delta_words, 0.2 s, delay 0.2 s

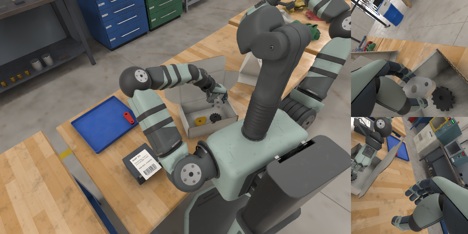R 287 450 834, 0 100 -1, -100 0 6, 44, tips 12 12 105, 18 68 105, 3 68 105, -11 68 102. L 147 693 665, 0 100 0, -90 0 -43, 38, tips 14 -12 105, 21 -62 105, 6 -64 105, -9 -36 46. Base. Camera 814, -5 76 65, 100 7 0

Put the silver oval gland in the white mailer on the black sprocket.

R left 1 tipaway 0 open 1t500500500i500500500m500500500r500499500 L left 1 down 65 away 1 tipaway 0 close 15t504460485i497520495m498521493r500500500 B500500500
